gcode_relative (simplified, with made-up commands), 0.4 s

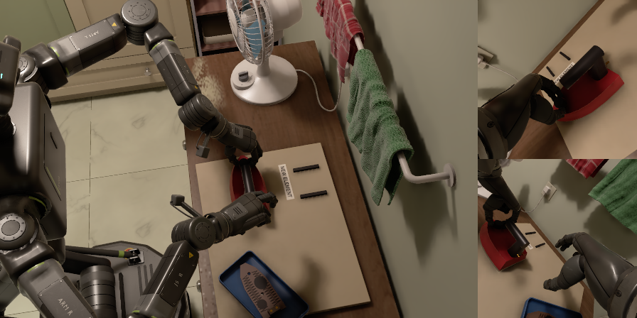R 511 -169 157, 34 18 -92, 82 43 38, 80, tips 15 -1 125, 24 94 125, 6 94 125, -10 40 66, -22 39 59. L 519 48 75, -1 1 -100, -97 23 1, 20, tips 15 -30 124, 24 -65 125, 6 -64 125, -9 -41 59, -21 -41 53. Camera 421 -836 1343, 6 58 -82, 98 -19 -6

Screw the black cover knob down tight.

T1 G91 G1 X-0.1 Y0.0 Z0.0
T2 G91 G1 X-0.8 Y0.0 Z0.1 A0.2 B-0.4 C-23.6 S5.1
T2 M100 (index) 0.1 1.3 -0.5
T2 M100 (middle) 0.0 1.4 -0.3
T2 M100 (ring) -0.9 -0.7 -0.7
